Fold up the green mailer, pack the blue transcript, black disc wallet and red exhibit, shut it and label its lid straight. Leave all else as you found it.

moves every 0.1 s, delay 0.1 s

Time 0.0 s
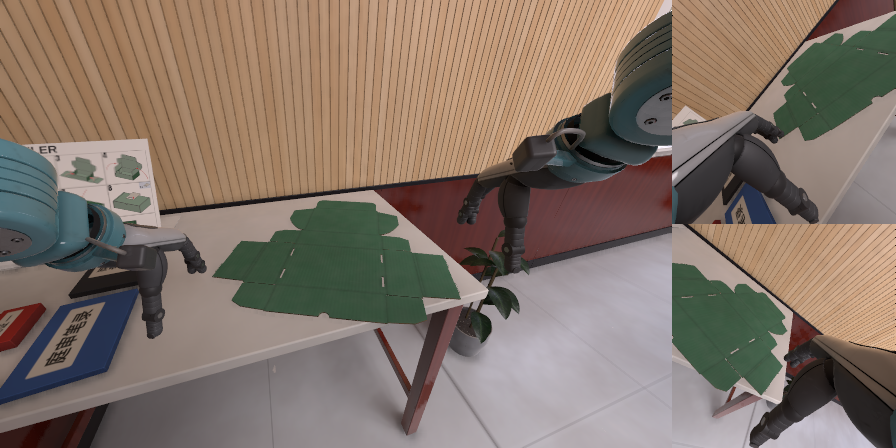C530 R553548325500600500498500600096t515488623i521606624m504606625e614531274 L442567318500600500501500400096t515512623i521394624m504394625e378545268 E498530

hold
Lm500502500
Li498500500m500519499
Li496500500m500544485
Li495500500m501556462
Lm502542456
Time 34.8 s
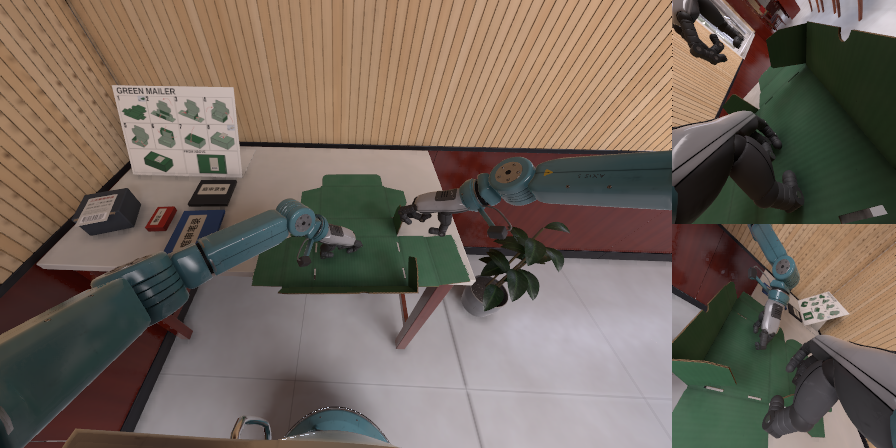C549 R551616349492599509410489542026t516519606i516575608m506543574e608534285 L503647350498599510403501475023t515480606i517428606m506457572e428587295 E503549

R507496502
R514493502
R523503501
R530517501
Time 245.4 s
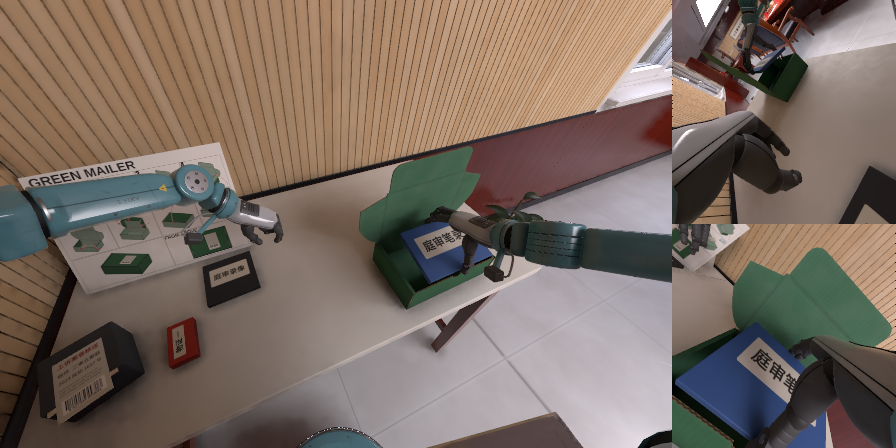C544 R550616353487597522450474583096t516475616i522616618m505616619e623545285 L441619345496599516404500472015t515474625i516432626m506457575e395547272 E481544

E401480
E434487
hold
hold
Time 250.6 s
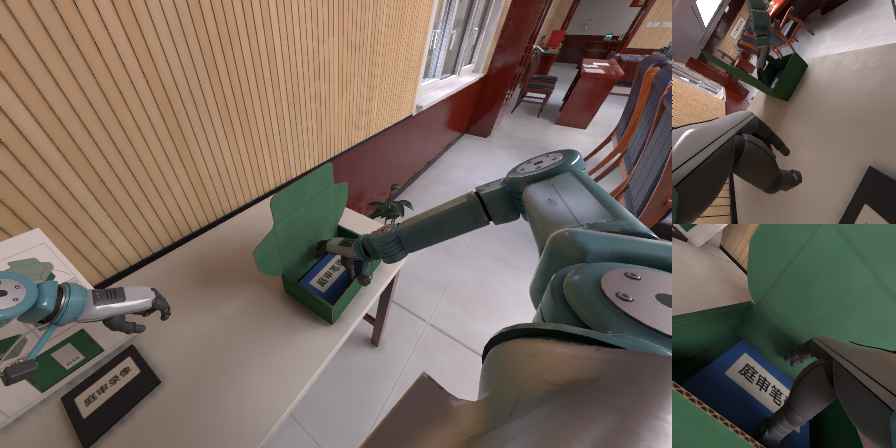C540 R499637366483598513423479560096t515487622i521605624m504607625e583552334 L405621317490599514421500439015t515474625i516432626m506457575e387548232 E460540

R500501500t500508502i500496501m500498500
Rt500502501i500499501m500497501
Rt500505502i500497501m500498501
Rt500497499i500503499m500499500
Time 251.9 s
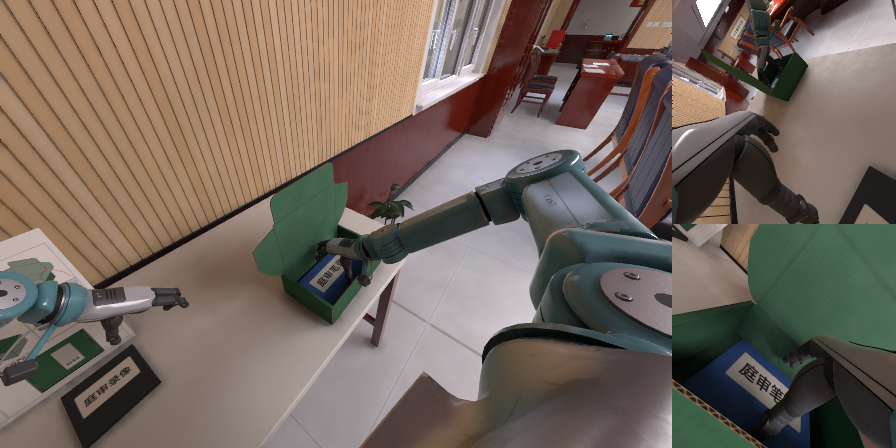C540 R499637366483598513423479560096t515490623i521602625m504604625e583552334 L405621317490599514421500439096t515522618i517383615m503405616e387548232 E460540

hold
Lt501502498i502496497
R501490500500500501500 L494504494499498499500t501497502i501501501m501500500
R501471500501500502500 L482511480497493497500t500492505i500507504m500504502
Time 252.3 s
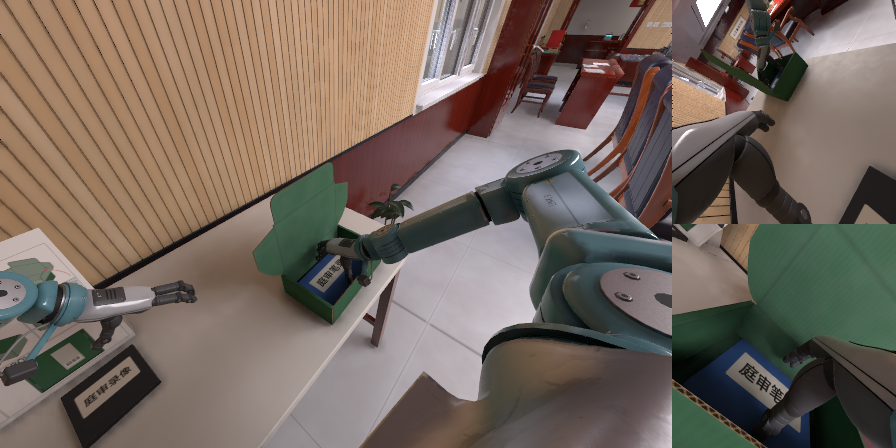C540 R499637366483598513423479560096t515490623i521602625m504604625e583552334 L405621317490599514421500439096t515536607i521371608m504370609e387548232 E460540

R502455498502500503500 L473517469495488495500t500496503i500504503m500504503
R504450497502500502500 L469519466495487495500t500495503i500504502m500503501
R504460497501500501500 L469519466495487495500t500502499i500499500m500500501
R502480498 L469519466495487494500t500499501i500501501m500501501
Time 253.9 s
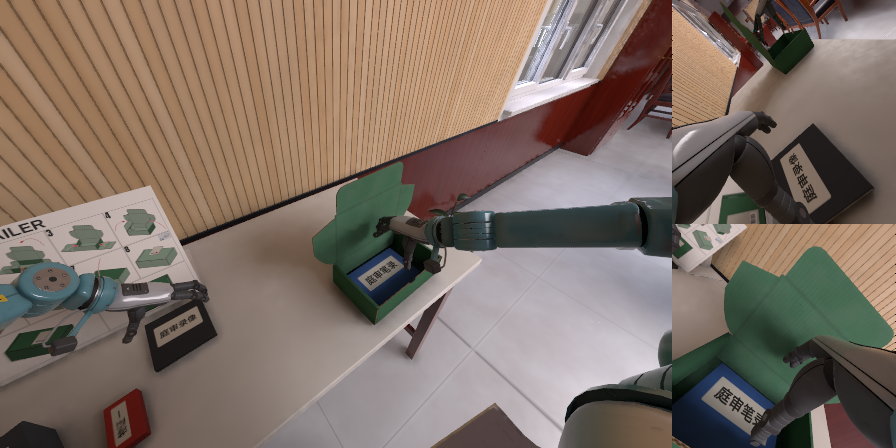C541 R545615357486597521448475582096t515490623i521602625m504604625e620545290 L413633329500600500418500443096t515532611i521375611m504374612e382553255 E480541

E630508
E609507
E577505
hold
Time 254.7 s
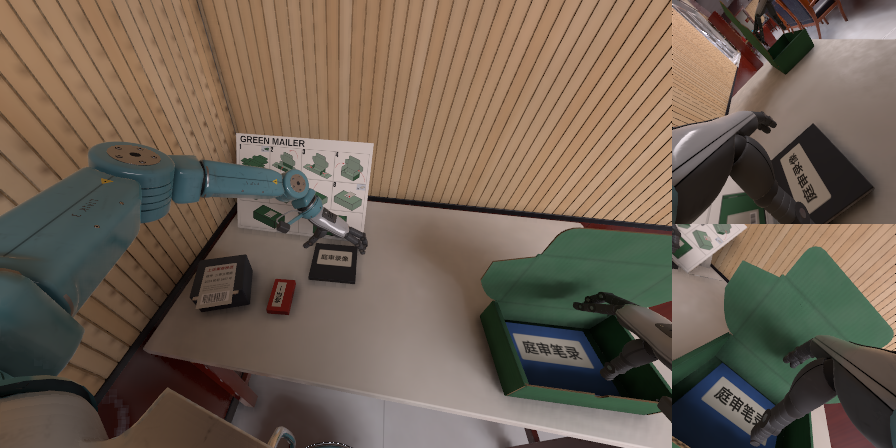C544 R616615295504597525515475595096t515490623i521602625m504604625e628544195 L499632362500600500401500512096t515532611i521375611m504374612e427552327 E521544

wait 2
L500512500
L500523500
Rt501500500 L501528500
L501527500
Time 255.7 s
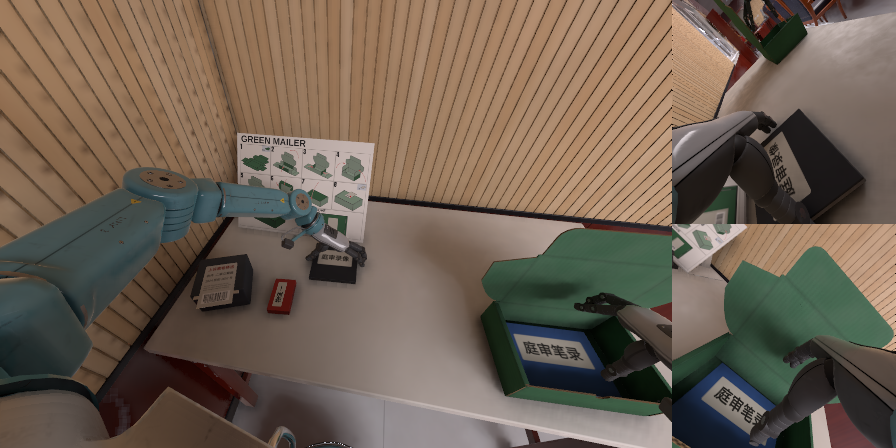C544 R616615295504597525516475595096t515490624i521602625m504604625e628544195 L499647362500600500401500512096t515531611i521376612m504375613e432562326 E522544

L500499500t500502499m500505504
L499499500i500500499m500506504
Li500499499m500507504
Lm500507504
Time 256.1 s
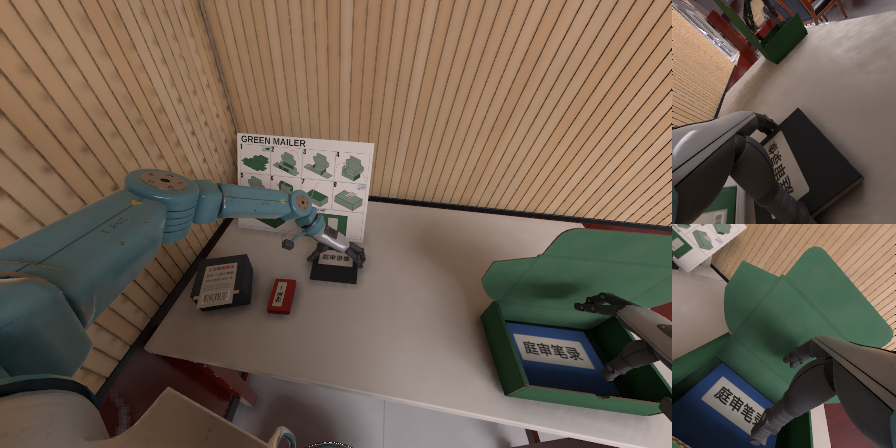C544 R616615295504597525516475595096t515490624i521602625m504604625e628545195 L500646362500600500401500513096t515531612i521380615m504379617e431562326 E522544

Lm500507504
Lm500508504
Lm500508504
Lm500509504
Lm500509504
Lm500510504
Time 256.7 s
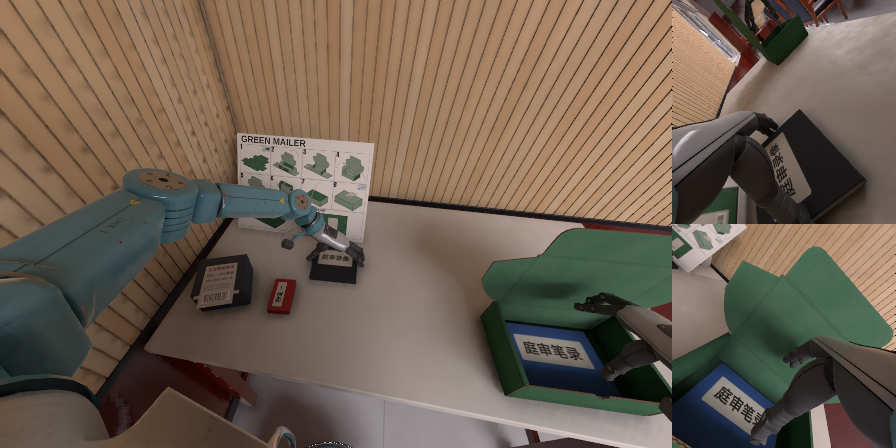C544 R616615295504597525516475595096t515490624i521602625m504604625e628545195 L500645362502600500401502513096t515532611i521378614m504382621e431562326 E522544

Lm500510504
Lm500511504
hold
Lm500511504
hold
Lm500511504
Lm500512503
hold
Lm500512503
Lm500511503
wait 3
Lt500499500i500503501m500506501
Lt500494503i500507503m500508501
Lt500488507i500511505m500511502
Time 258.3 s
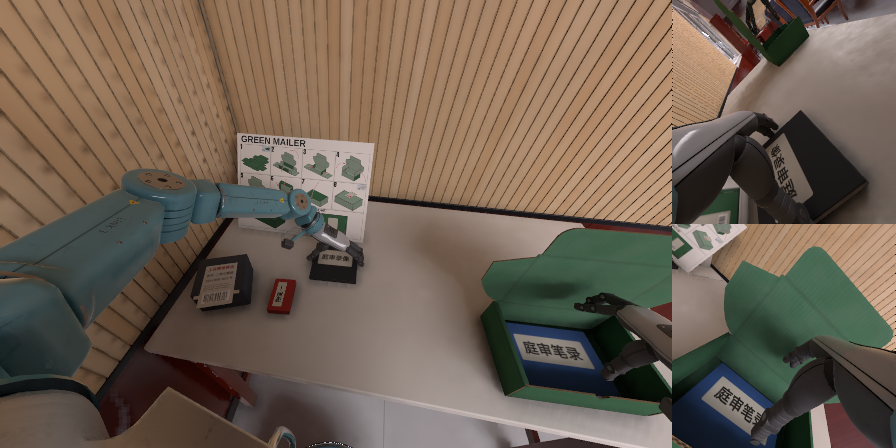C544 R616615295504597525516474595096t515490624i521602625m504604625e628545195 L500645362502600500401502513096t515531611i521380615m504384622e431562326 E522544

Lt500485508i500511505m500514503
Lt500490505i500506503m500512503
Lm500513503
Lt500490505i499509504m500515504
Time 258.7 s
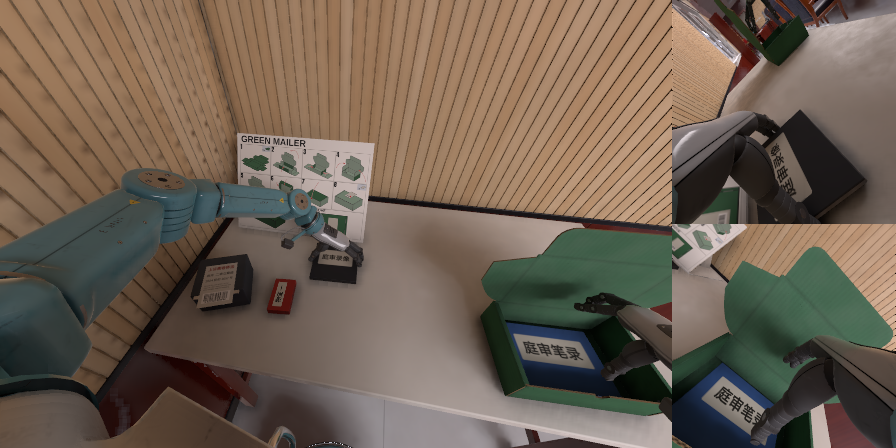C544 R616615295504597525516474595096t515490624i521602625m504604625e628545195 L500645362502600500401502513096t515526615i521384617m504384621e431562326 E522544

Lt499489505i499511505m500517505
Lt499489504i500513505
hold
hold
L498499499
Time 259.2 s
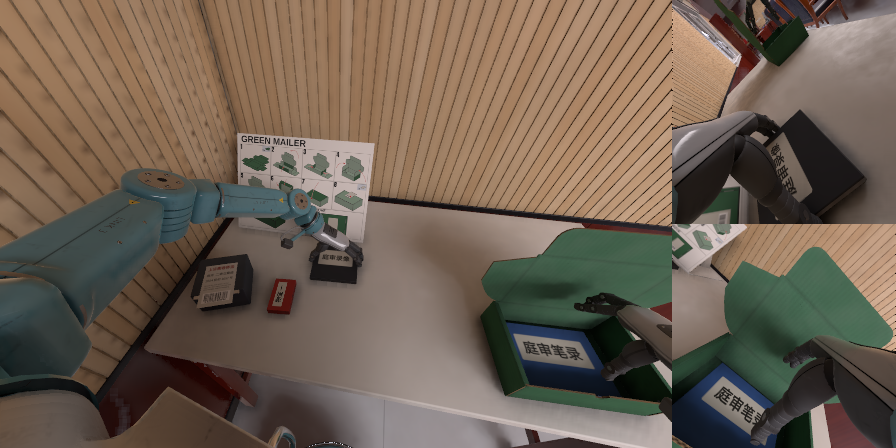C544 R616615295504597525516474595096t515490624i521602625m504604625e628545195 L500645362502600500401502513096t516524617i521384618m504384622e431562326 E522544

L498493498
L500483497t497490503m500518503
L500477496
L500483497t495491503i500513505
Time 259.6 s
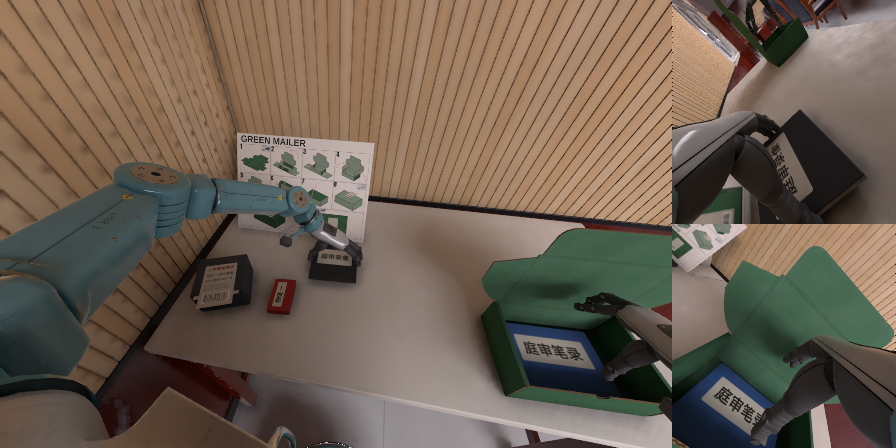C544 R616615295504597525515475595096t515490624i521602625m504604625e628544195 L499642361500600500401500513096t517524617i521384618m504384623e429558326 E522544

hold
hold
hold
L502477496
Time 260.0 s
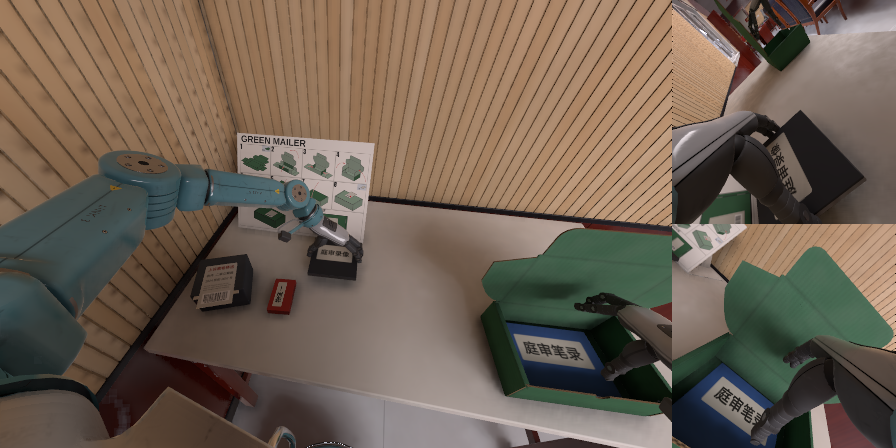C544 R616615295504597525516475595096t515490624i521602625m504604625e628544195 L499638360500600500401500512096t515524617i521384618m504384623e428555327 E522544

L503455492
L504448487t497492503i500514505
L507450481m501519504
L509451479
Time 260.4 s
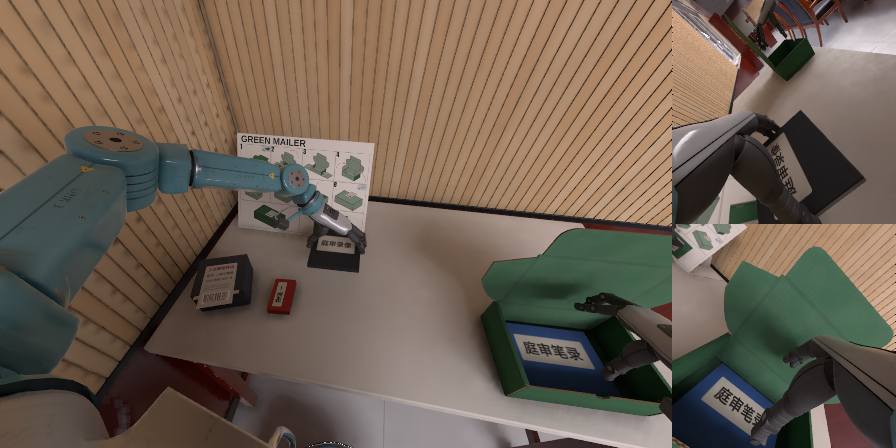C544 R616614295504597525516474595096t515490624i521602625m504604625e628544195 L500623357500600500401500512096t515524617i521384618m504384623e423545327 E522544

L509451478
L510452477
L510452476499501500500
L511452475e498468492
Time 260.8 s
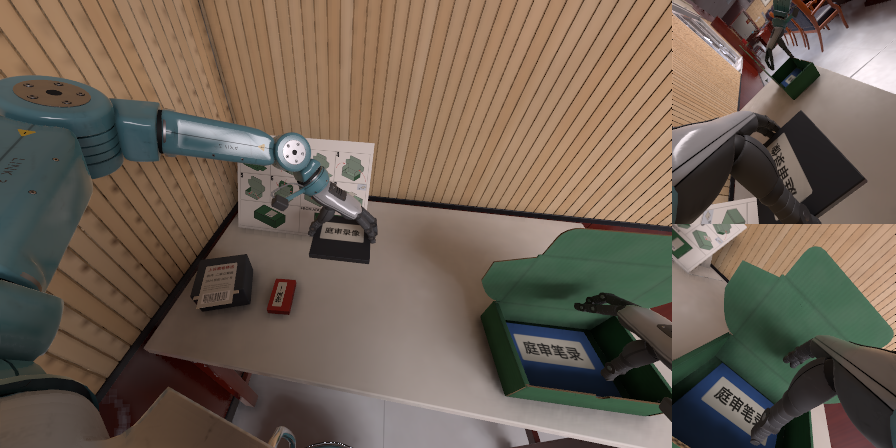C544 R616615295504597525516475595096t515490624i521602625m504604625e628544195 L505599346500600500401500512096t515525617i522385618m505385623e419527324 E522544

L511452476
L511452476
L510453476
L510452475t498492502m500518503
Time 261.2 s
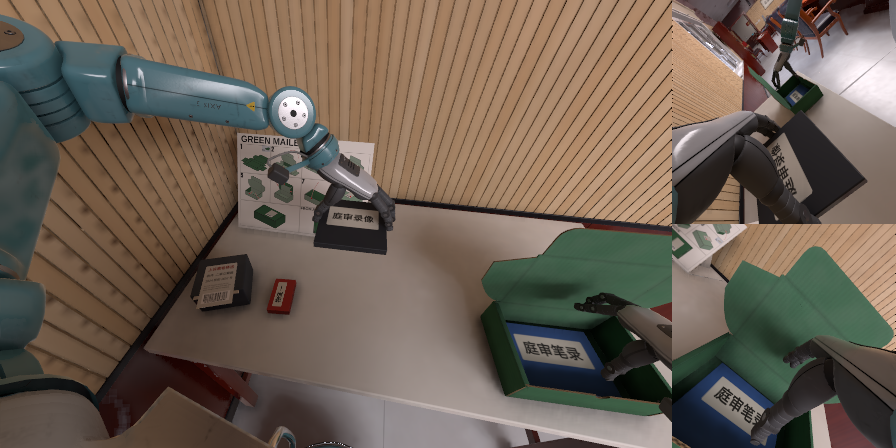C544 R616615295504597525515475595096t515490624i521602625m504604625e628544195 L509578335500600500401500513096t515525617i522385618m505385623e419514320 E522544

L510455477
L507473486
L502491495
hold
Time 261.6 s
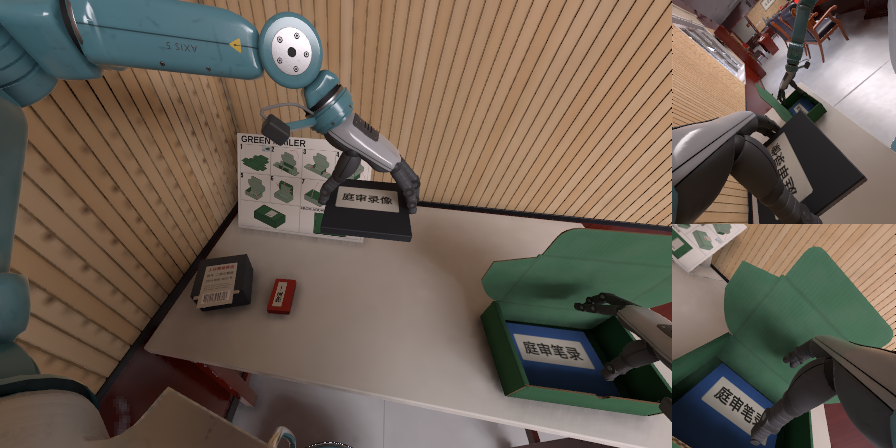C544 R616615295504597525516474595096t515490624i521602625m504604625e628545195 L512563328500600500401500513096t516524617i522384618m505385623e419508318 E522544

hold
hold
B499495500
B498487500
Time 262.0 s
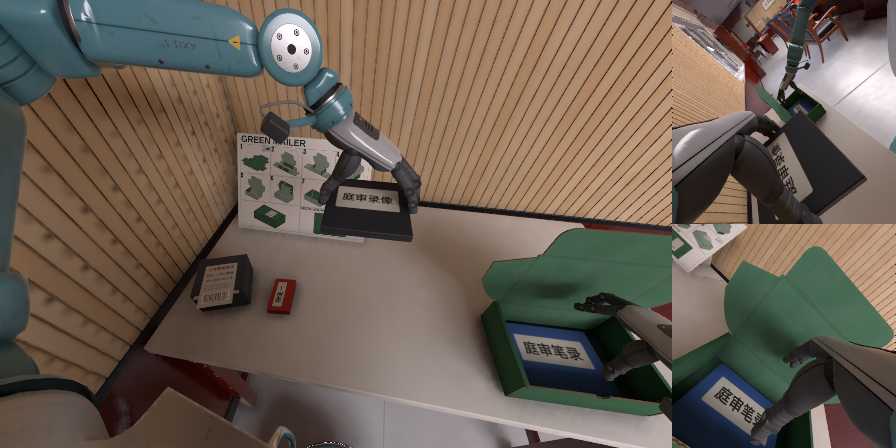C544 R616615295504597525516475595096t515490624i521602625m504604625e628544195 L512563328500600500401500513096t516524617i522384618m505384623e419508317 E522544

B497478500
B497469500
Lt496494502i499515505m500520503 B496461500
B494454500
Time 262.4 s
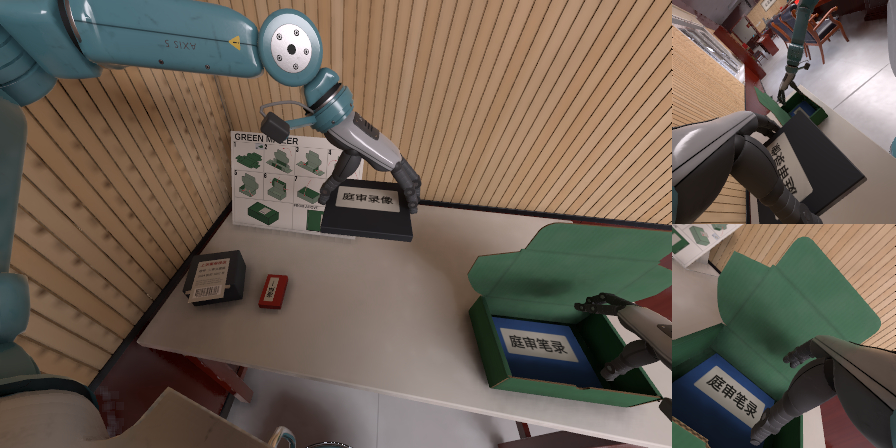C544 R616614295504597525516475595096t515490624i521602625m504604625e631544194 L512563328500600500401500513096t516524617i522384618m505385623e422508316 E522544

B493448500
B493443500
B492439500
B492436500
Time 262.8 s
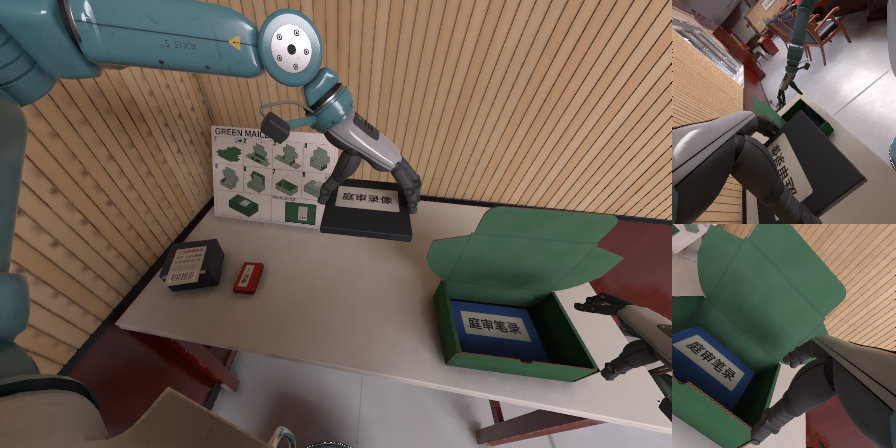C544 R616614295504597525516475595096t515490624i521602625m504604625e632544193 L512563328500600500401500513096t516524617i521384618m504385623e423508316 E522544

B492434500
B492433500
B491434500
B492436500
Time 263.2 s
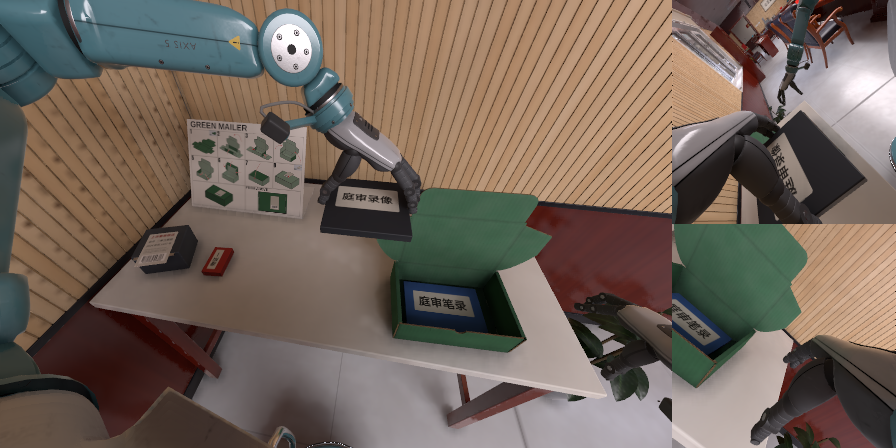C544 R616615295504597525516475595096t515490624i521602625m504604625e631544193 L512563328500600500401500513096t516524617i521384618m504385623e422508316 E522544

B492439501
L500500501 B493443501
B494449500
B495456500
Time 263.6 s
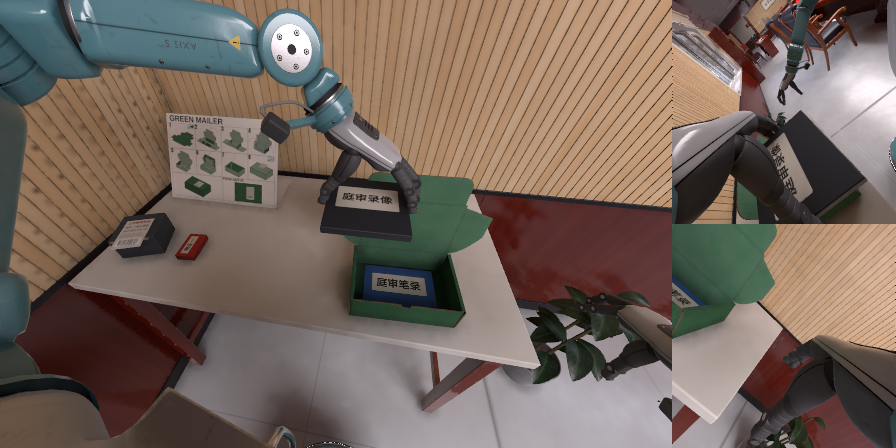C544 R616615295504597525516474595096t515490624i521602625m504604625e630544194 L512563328500600500401500513096t516524617i521384618m504385623e422508316 E522544

B495463500
B496470500
B497478500
B498488500
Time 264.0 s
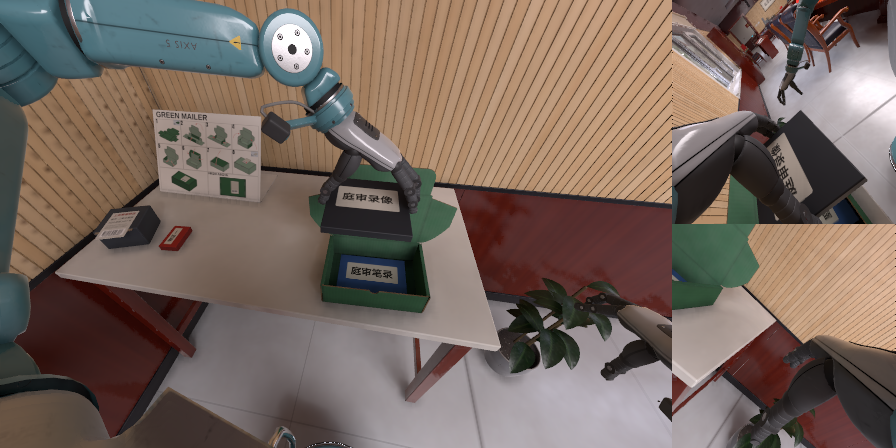C544 R616615295504597525516474595096t515490624i521602625m504604625e628544195 L512563328500600500401500513096t516524617i521384618m504385623e419508318 E522544

Li500516505m501520503
hold
hold
hold
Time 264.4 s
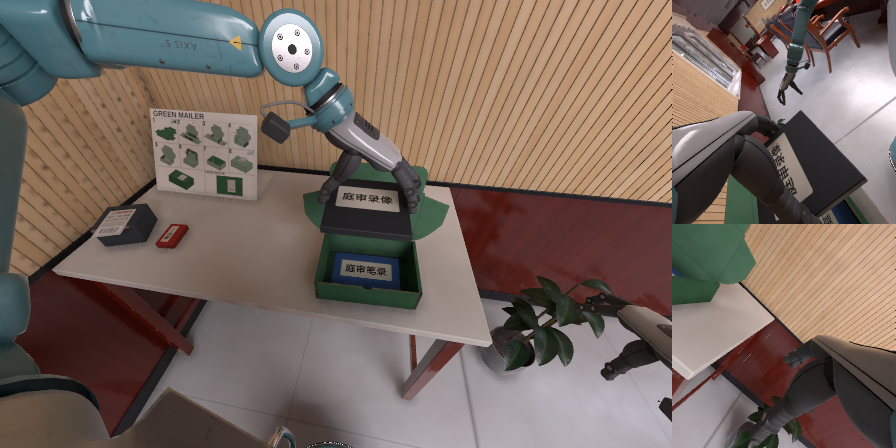C544 R616614295504597525515475595096t515490624i521602625m504604625e629544195 L512563328500600500401500513096t516524617i522385618m505385623e420508317 E522544

hold
hold
hold
hold
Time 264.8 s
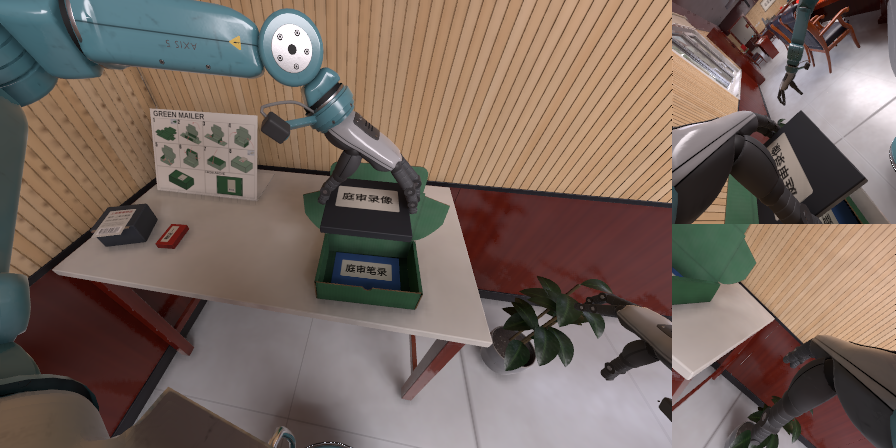C544 R616615295504597525515475595096t515490624i521602625m504604625e628544195 L512563328500600500401500513096t516524617i522385618m505385623e420508318 E522544

L503521506
L506542512
L507551515
L507550515
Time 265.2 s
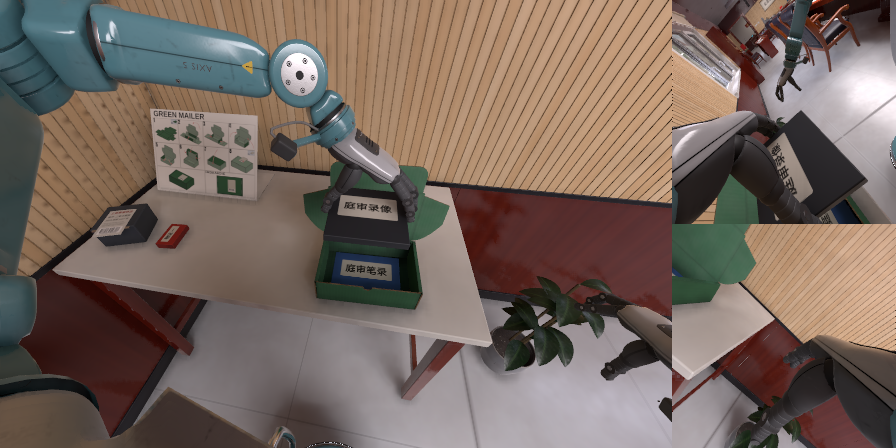C544 R616615295504597525516475595096t515490624i521602625m504604625e628544195 L514575331500600499401500513096t516525617i522385618m505385623e423514321 E522544

L506550514
L506550514
L507551515
L507550515
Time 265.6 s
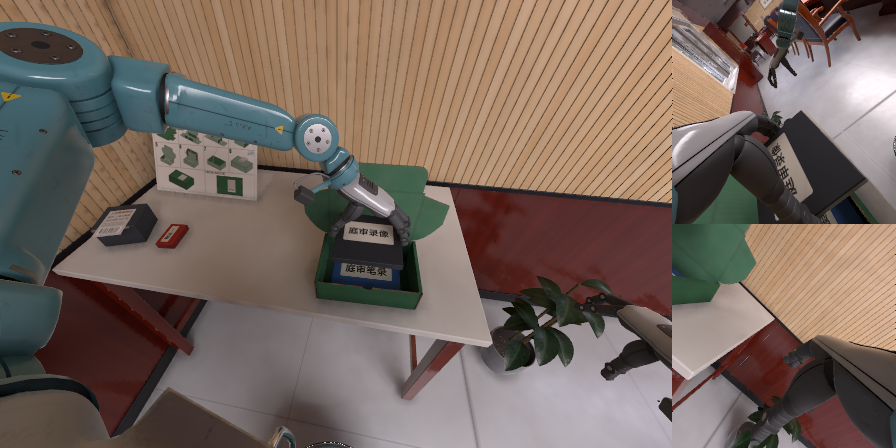C544 R616614295504597525516475595096t515490624i521602625m504604625e628544195 L517594337500600499401500513096t516525617i522385618m505385623e428523326 E522544

L507549514
L506546513
L504529508
L501510503
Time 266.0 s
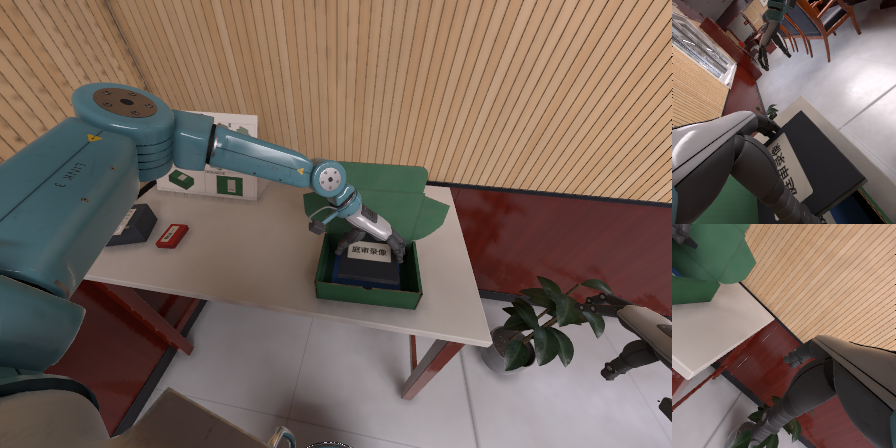C544 R616615295504597525516475595096t515490624i521602625m504604625e628544195 L520615343500600499401500513096t516525617i522385618m505385623e435537329 E522544

hold
hold
hold
hold
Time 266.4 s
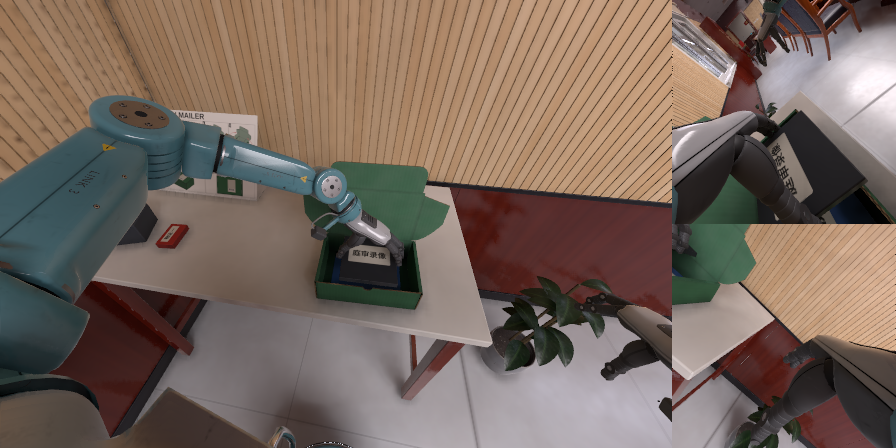C544 R616615295504597525516475595096t515490624i521602625m504604625e628544195 L520618343500600500401500513096t516525617i522385618m505385623e436538329 E522544

L500499500
L500499501
L500499501
L500499500500501500500
hold
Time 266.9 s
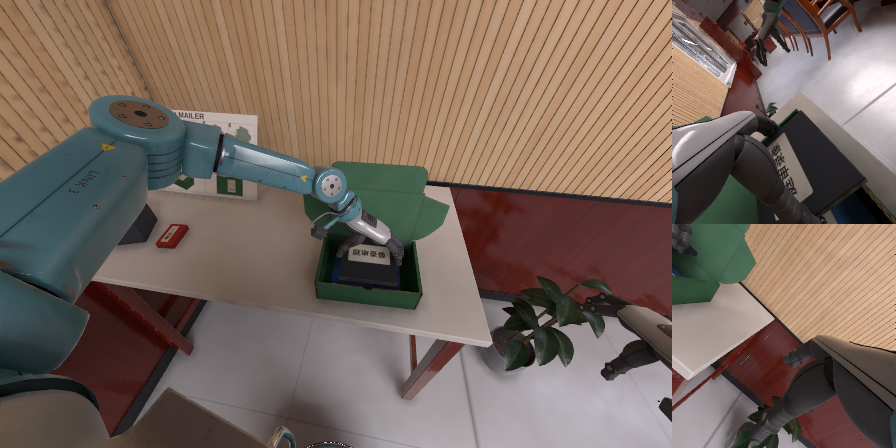C544 R616615295504597525516475595096t515490624i521602625m504604625e628544195 L520618344500600500401500513096t516525617i522385618m505385623e436538329 E522544

L500500500
L500502503
L501506509
L502509512
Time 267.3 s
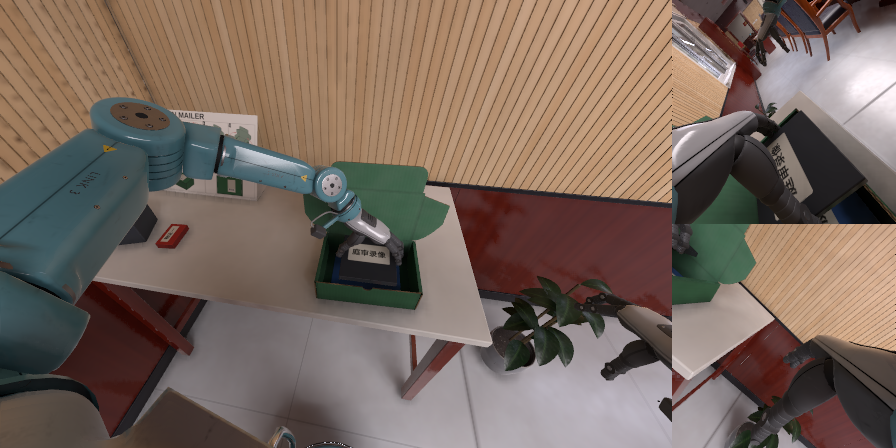C544 R616615295504597525516475595096t515490624i521602625m504604625e628544195 L520618345500600500401500514096t516525617i522385618m505385623e436539329 E522544

L502512511
L501514507
L501515504t498493502i499517505
L500518502
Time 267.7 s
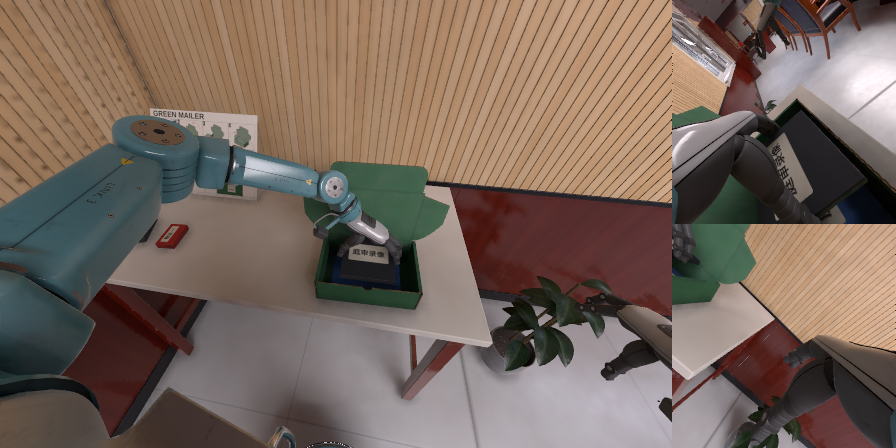C544 R616615295504597525516475595096t515490624i521602625m504604625e628544195 L521624348500600499401500514096t516525617i522385618m505385623e438544329 E522544

L500524501
L500528500
L500529500
L500524500
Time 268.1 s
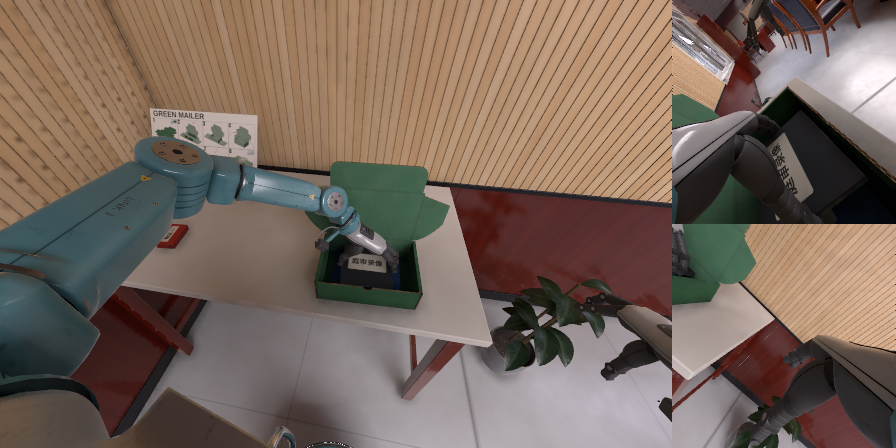C544 R616615295504597525516475595096t515490624i521602625m504604625e628544195 L521636349500600499401500514096t517525617i522385618m505385623e441554329 E522544

L500515500
L500509500
L500507500
L500506500
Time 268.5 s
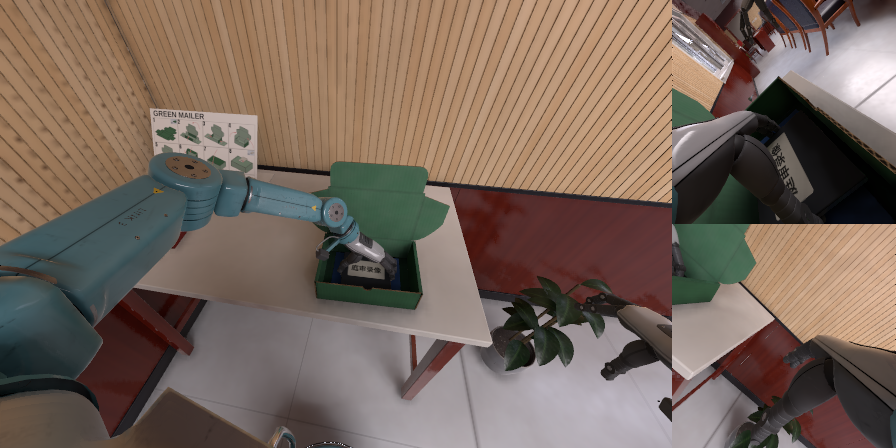C544 R616614295504597525516474595096t515490624i521602625m504604625e628545195 L521641349501600500401501514096t517525617i522385618m505385623e442557328 E522544

hold
Lt495492502i500516505
hold
hold
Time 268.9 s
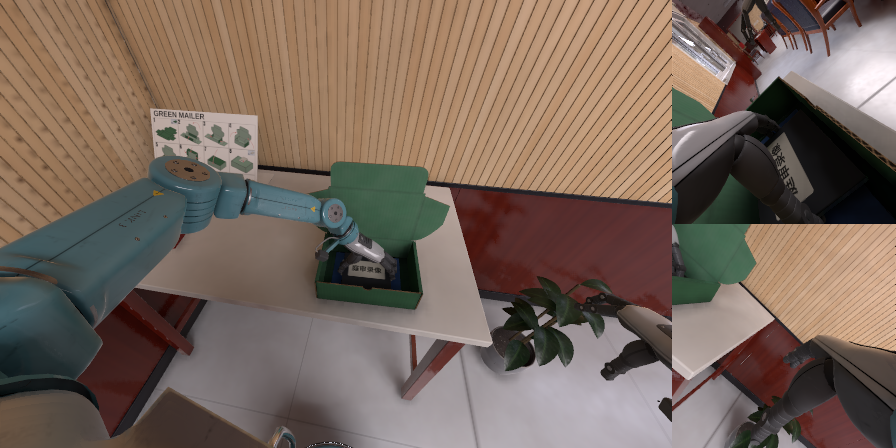C544 R616615295504597525516474595096t515490624i521602625m504604625e628545195 L521641349502600500401502514096t517524617i522385618m505385623e442558328 E522544

L500500500500500500500
hold
hold
hold
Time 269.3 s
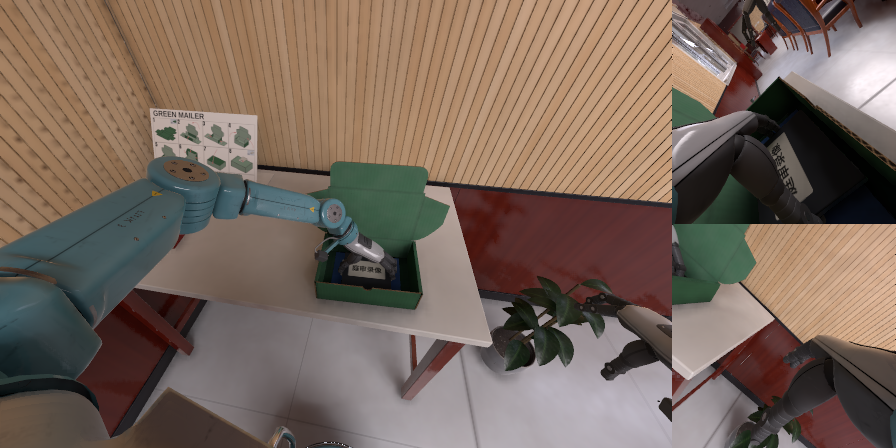C544 R616615295504597525515475595096t515490624i521602625m504604625e628544195 L521641349503600500401503514096t516524617i522385618m505385623e441558328 E522544

Lt499496502i500510504m500512503
Lt500499501i500502501m500502501
Lt498501499i500499499m500499499
Lt499501499i500499499m500499499
Lt502502498i500498498m500499498
Lt500502497i500498498m500498498
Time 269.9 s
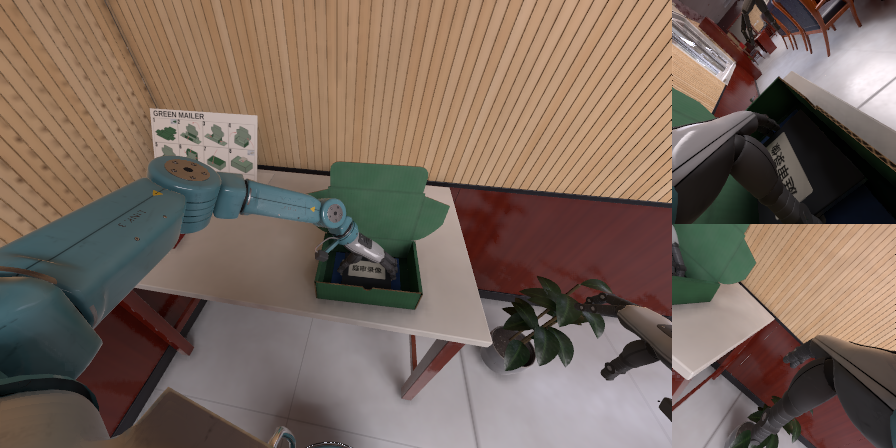C544 R616615295504597525516475595096t515490624i521602625m504604625e628544195 L521641349502600500401502514096t516526616i522382617m505383622e441558328 E522544

Lt498506495i500494495m500493493
Li499495496m499492492
Lt499504497i499498499m499496495
Lt500498501
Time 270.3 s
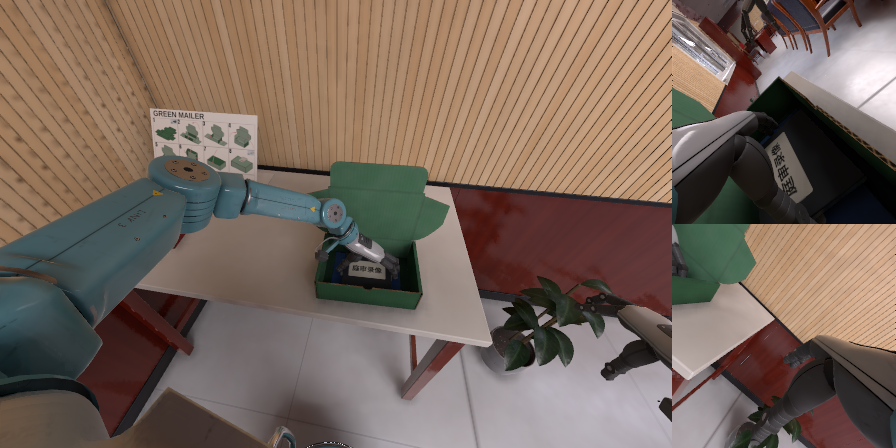C544 R616615295504597525516475595096t515490624i521602625m504604625e628544195 L521641349502600500401502514096t515531612i522378613m505377616e441558328 E522544

Lm500501500
hold
Lm500501501
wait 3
Rt500499500
Ri500503499m500501500
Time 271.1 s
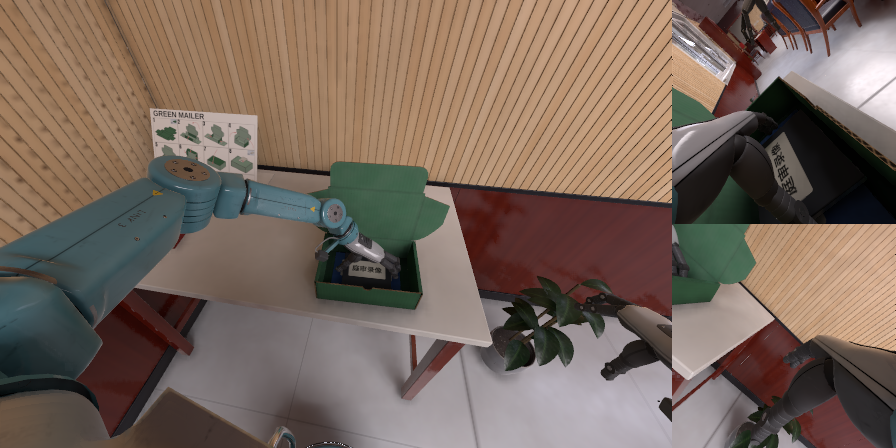C544 R616615295504597525516475595096t515490624i521602625m504604625e628544195 L521641349502600500401502514096t515529613i521378614m504377615e441558328 E522544

Rt500498500
Rt500498499i500503499m500502500
hold
Rt500499500
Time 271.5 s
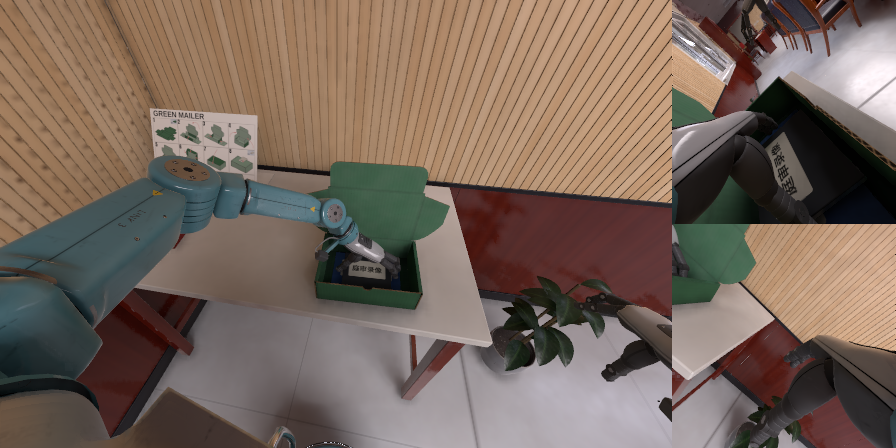C544 R616615295504597525516475595096t515488623i521605624m504606625e628544195 L521641349502600500401502514096t515529613i521378614m504377615e441558328 E522544

hold
hold
R482490507499496500500t500506501i500496501m500495500 L499479500500500502500
R463480514497491499500t500512501i500490501m500489500 L497458498
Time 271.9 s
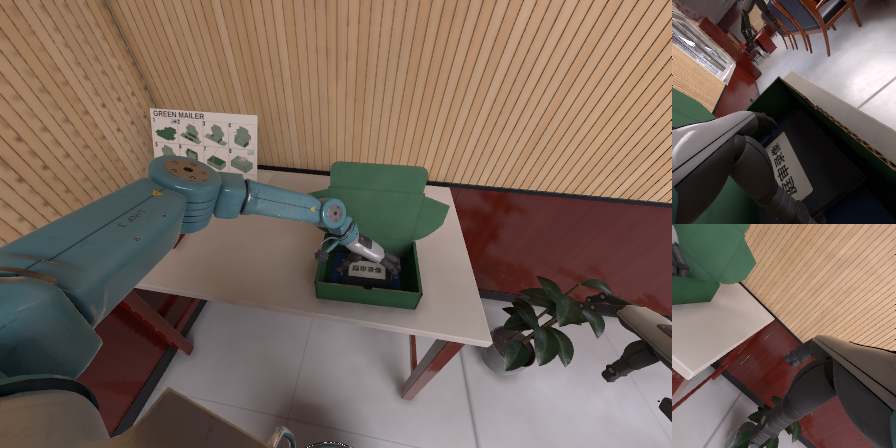C544 R616614295504597525515475596096t515488623i521605624m504606625e628544195 L521640349502600500401502514096t515529613i521378614m504377615e441558328 E522544

R456475517496489499500t500513501i500488500m500487500 L491452493500500501500
R456476517496489499500t500511501i500488500m500487501 L485459486
R456476517497489499500i500496500m500495501e500485534 L479464482500501500500
R456477516497489499500i500496500m500496500e498482536 L474469478499502500500
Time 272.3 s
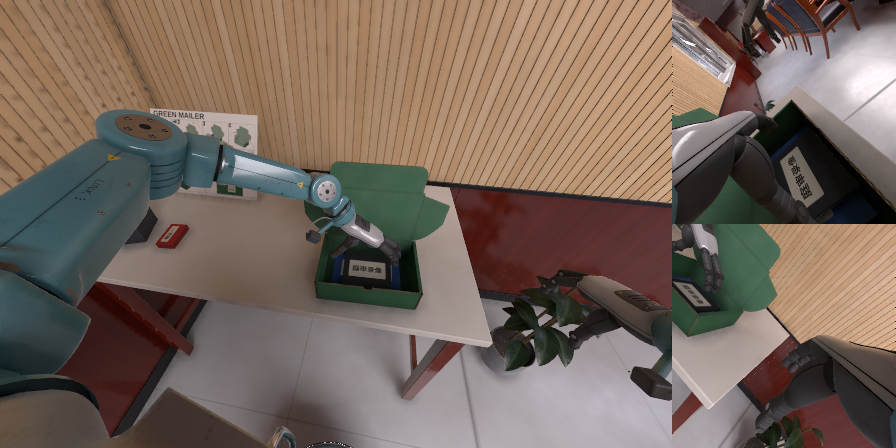C544 R597604302502598520499480598073t515503627i521591625m504591625e629541205 L516621345500600501401500514096t515529613i521378614m504377615e434543329 E522544

R456476516497490499500t500501498e496480537 L468474474
R456476517497490500500t500497500i500495500m500496499 L464479470499502501500
R457477517496489500500t500499499i500499500m500499500 L460483468
R457476517496489499500t500501500i500499500 L459484466500502500500
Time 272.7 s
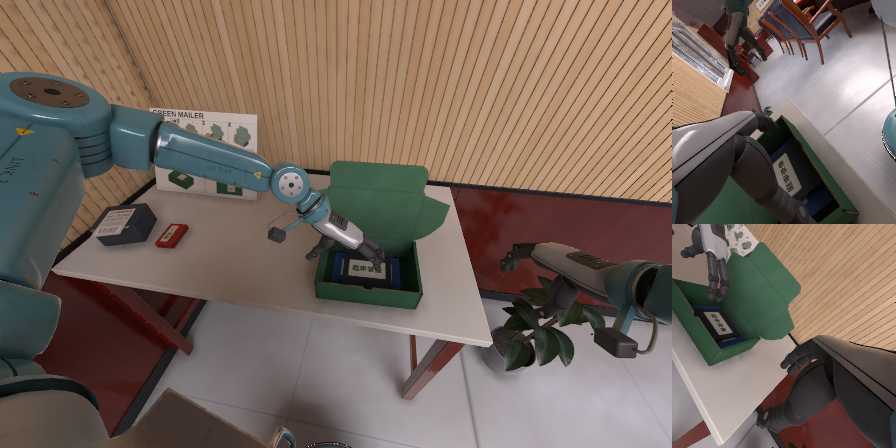C544 R578593309500599516483485597070t515503625i521587625m504588625e628532221 L502610333500600500401500517096t515529613i521378614m504377615e418531325 E522544

R456476516497489499500t500510500i500495500m500498500 L458484465499502500500e451501473
R456476516497490499500t500502500i500501500m500501500 L457485466499503500500e447516467
R456476517497490499500m500501500 L457486467e448519462
R456476517497489500500 L460487469500502501500e455520459
